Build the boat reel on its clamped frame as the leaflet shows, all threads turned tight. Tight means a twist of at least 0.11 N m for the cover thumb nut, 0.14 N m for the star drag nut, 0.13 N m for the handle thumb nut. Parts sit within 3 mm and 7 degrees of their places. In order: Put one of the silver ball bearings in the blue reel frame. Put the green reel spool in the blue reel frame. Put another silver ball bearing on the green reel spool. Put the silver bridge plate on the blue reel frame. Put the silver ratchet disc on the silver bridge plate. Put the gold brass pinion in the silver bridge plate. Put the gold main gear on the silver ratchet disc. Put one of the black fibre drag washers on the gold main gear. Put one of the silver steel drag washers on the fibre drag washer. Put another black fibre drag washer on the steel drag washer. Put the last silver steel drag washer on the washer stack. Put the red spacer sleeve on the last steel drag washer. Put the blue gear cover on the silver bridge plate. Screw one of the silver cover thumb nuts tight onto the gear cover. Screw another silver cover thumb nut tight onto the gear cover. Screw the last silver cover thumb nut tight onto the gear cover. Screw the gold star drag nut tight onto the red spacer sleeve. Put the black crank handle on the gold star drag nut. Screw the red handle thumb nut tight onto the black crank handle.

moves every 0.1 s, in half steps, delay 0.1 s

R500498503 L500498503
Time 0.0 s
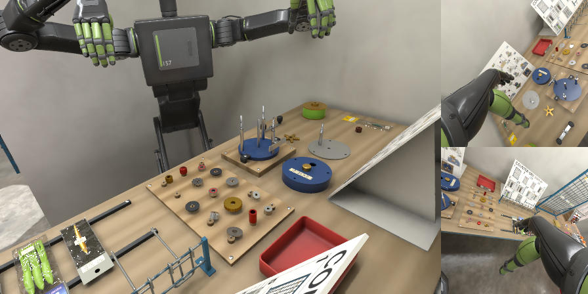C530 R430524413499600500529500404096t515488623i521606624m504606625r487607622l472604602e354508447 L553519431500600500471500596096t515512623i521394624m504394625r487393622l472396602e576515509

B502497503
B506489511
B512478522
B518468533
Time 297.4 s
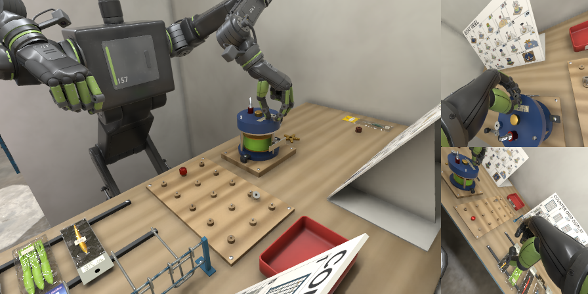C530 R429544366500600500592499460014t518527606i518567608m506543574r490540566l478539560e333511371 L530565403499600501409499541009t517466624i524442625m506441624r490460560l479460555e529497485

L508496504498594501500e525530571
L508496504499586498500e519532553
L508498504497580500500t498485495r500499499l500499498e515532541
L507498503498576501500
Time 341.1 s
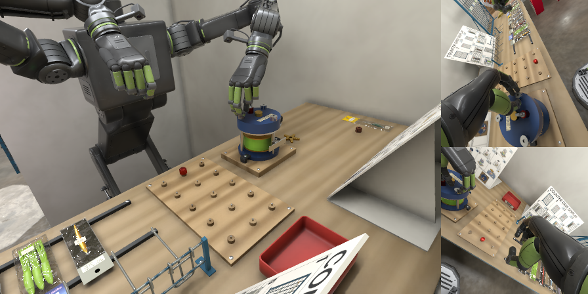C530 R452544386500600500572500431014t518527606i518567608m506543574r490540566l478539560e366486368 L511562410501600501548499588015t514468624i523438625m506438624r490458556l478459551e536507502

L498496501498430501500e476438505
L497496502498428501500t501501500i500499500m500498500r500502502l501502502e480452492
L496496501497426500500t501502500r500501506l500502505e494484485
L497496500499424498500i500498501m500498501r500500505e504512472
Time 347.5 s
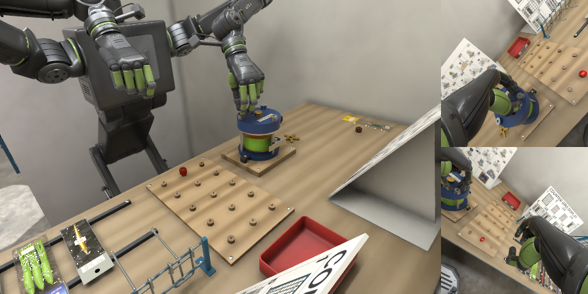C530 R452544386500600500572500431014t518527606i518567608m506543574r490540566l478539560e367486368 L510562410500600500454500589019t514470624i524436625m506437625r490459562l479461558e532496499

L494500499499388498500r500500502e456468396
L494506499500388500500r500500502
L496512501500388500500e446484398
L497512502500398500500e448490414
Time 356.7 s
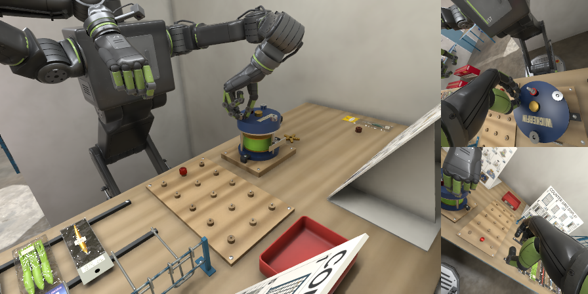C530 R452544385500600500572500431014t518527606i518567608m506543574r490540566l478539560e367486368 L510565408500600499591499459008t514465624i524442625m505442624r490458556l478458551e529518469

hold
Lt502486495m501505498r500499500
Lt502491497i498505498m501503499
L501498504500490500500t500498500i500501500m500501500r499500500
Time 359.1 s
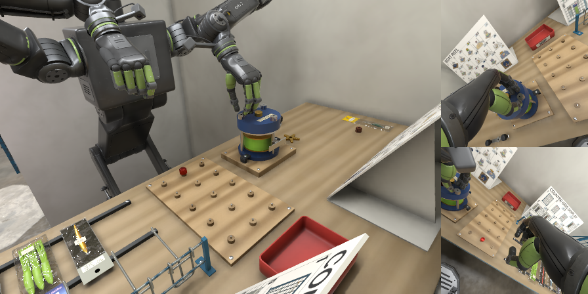C530 R453544386500600500572500431014t518527606i518567608m506543574r490540566l478539560e367486368 L510562410500600499422500563020t515470624i523436626m506435626r490460566l479461559e530494489

L496512501500388500500e446488398
L497512502501402502500e450492418
L498506501502444499500
L498500504
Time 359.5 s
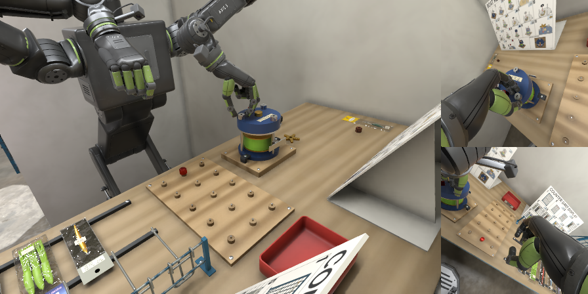C530 R452544385500600500572500431014t518527606i518567608m506543574r490540566l478539560e366486368 L510564410500600499401500489020t515470624i523436626m506435626r490460566l479461559e519491469

L499498506501498502500
hold
L500498503500500500500
L500498500
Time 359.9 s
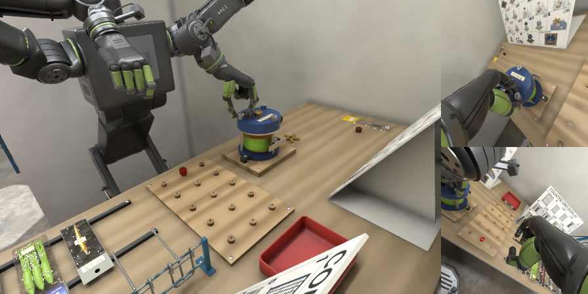C530 R452544386500600500572500431014t518527606i518567608m506543574r490540566l478539560e366486368 L510565410500600500402500480020t515470624i523436626m506435626r490460566l479461559e518491467

L500498500500502500500t500496501i500506500m500506500
L500500500500508500500
L500498500500514500500t500495500i500506500m500506500
L501498502500524500500t500497499i500502499m500501499
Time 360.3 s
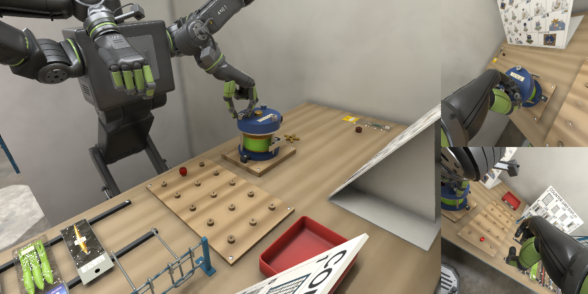C530 R452544385500600500572500431014t518527606i518567608m506543574r490540566l478539560e366486368 L510565409500600500401500483013t515468625i524440626m506440626r490460566l479461559e518491468

L500498503500542500500t501492497i499504498m500503498r500500499l500500499
L500498503500572500500t501488496i499506498m500505497r500500497l500500497
L502498503500596500500t501486495i499507497m500506497l501500497e542504581
L504496505500606500500r500500497
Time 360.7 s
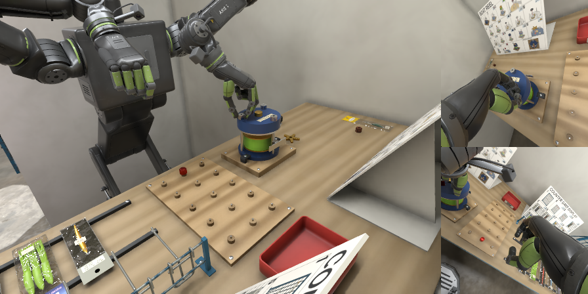C530 R452544385500600500572500431014t518527606i518567608m506543574r490540566l478539560e366486368 L510565409500600500401500517010t516466624i524441625m506441625r490460565l479461558e522491475

L504496505500606500500t500485495r500500497l501499498e546526600
L504498502500604500500l500500498
L504498502500600500500t499486495i498507498r500500497l500500498e526524580
L504496502500588500500r500500497l500500498
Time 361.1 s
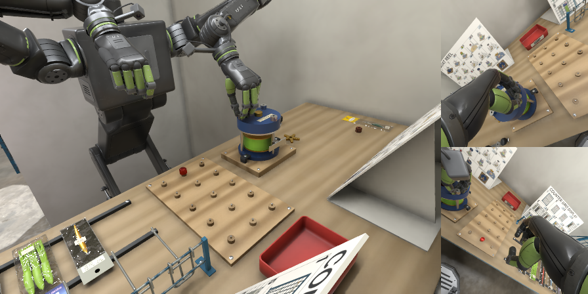C530 R452544385500600500572500431014t518527606i518567608m506543574r490540566l478539560e366486368 L510565410500600501443500582009t516466624i524441625m506442625r490460561l479460555e532496494

L504496502498576501500
L503498500498572501500i498509497r500499498l500499498
L503498500500570500500e508524511
L503498500501568502500
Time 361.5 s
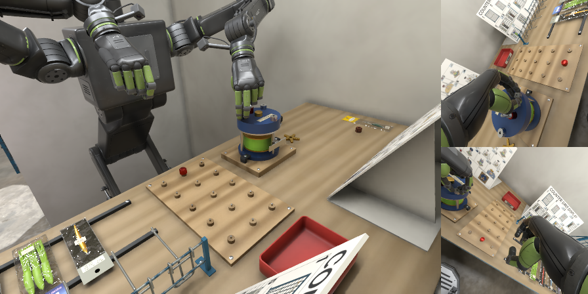C530 R452544385500600500572500431014t518527606i518567608m506543574r490540566l478539560e366486368 L510565409501600500501500600009t517465624i524440625m506442624r490460558l479460553e535501504

L502500499501568502500t498488496r499499499l500499499
L500500500501574502500
L501500502501582502500e508544460
L500500500503588500500t496488496m500503499r500499499
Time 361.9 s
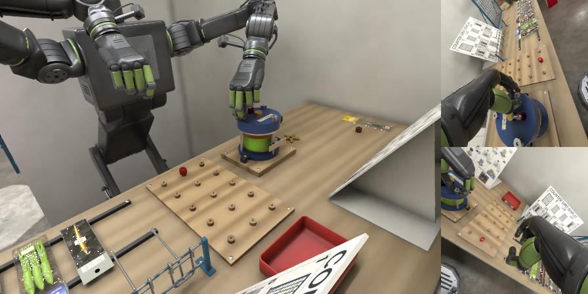C530 R452544386500600500572500431014t518527606i518567608m506543574r490540566l478539560e366486368 L511565409501600499551500586009t518464624i524439626m506443624r490458557l478458551e537510502

L498500501503598500500
L497500502504608502500i498513496r500499499e484526403
L495500504504610502500
L494500505503610500500e464510400
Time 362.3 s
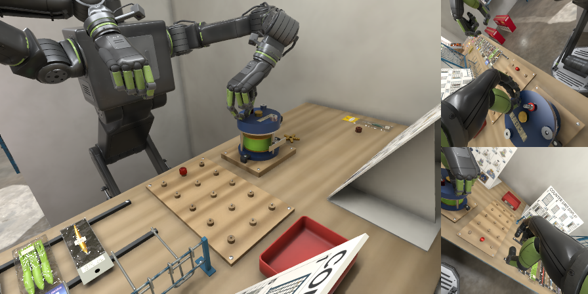C530 R452544385500600500572500431014t518527606i518567608m506543574r490540566l478539560e366486368 L511565408501600499595500531006t514463623i524437626m506445623r490458556l478458551e536517486

L495498506503610500500t501490497i498514495m500498501e457506403
L497498507503588500500e460498425
L499498508503546500500t503488495i499512496m500500499
hold
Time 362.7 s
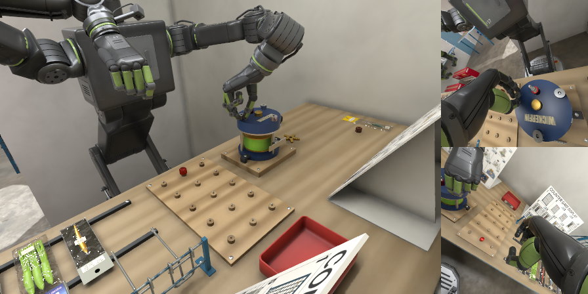C530 R452544385500600500572500431014t518527606i518567608m506543574r490540566l478539560e366486368 L510565407499600499590500457008t514464624i523437626m506445624r490457556l478458551e528518467

hold
hold
L502498506500492497500t502492498i499505499m500501500
L503498508500478497500t500499500i500501500m500500501
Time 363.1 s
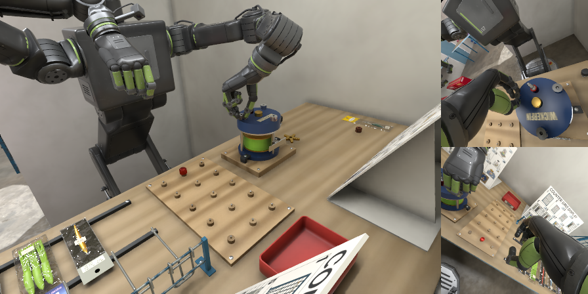C530 R452544385500600500572500431014t518527606i518567608m506543574r490540566l478539560e366486368 L510565408499600499588501452007t514465623i523439625m506446622r490457556l478458551e527518466

L503492508500442497500t500502500i500498500m500498500
L505488506499408498500t501503500i500496500m500496500e536492577
L505490506498392501500e538488601
L502494506498388501500e532486603
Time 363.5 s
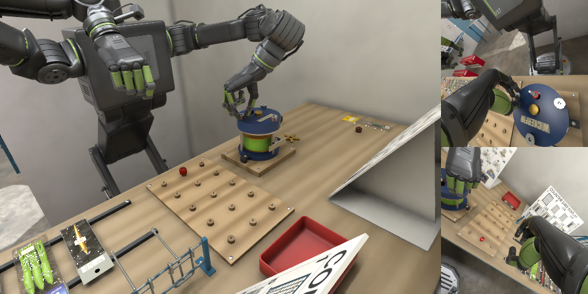C530 R452544385500600500572500431014t518527606i518567608m506543574r490540566l478539560e366486368 L510564408501600500599499489012t513467623i523437626m506442623r490457556l478458551e532517476

L501502504500388500500m500502499
L501506502498394501500
L498506501497434502500m500503498e504482554
L497500502497474502500m500503498
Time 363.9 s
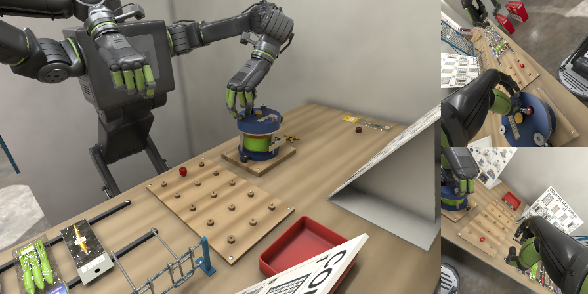C530 R452544386500600500572500431014t518527606i518567608m506543574r490540566l478539560e366486368 L511565409501600500577499564016t514468623i523435626m506440623r490457556l478458551e537514496

Lm500503499
L500498503
Lt501498501i500507499m501496502r500502510l501503509
Lm500495503
